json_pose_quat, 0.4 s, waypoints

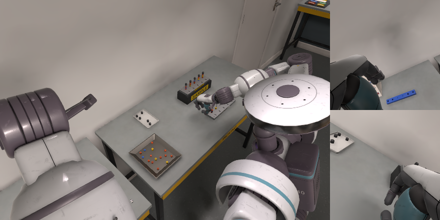R 519 -397 78, 9 -3 -100, 95 -30 10, 4, tips 24 41 133, 27 75 135, 8 54 93. L 502 515 675, 0 0 -100, -100 0 0, 119, tips 21 14 152, 30 -130 154, 6 -130 154. Base. Camera 99 610 1130, 41 -59 -70, -83 -56 -2
{"right": {"position": [0.519, -0.397, 0.078], "rotation": [0.039, 0.807, 0.589, 0.028], "gripper": 0.004, "thumb": [0.024, 0.041, 0.133], "index": [0.027, 0.075, 0.135], "middle": [0.008, 0.054, 0.093]}, "left": {"position": [0.502, 0.515, 0.675], "rotation": [0.001, -0.707, 0.707, 0.000], "gripper": 0.119, "thumb": [0.021, 0.014, 0.152], "index": [0.030, -0.130, 0.154], "middle": [0.006, -0.130, 0.154]}, "base": [0.000, 0.000, 0.000]}

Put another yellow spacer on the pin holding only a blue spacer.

{"right": {"position": [0.563, -0.256, 0.066], "rotation": [0.038, 0.793, 0.607, 0.028], "middle": [0.008, 0.054, 0.092]}, "left": {"rotation": [0.001, -0.707, 0.707, -0.001]}}
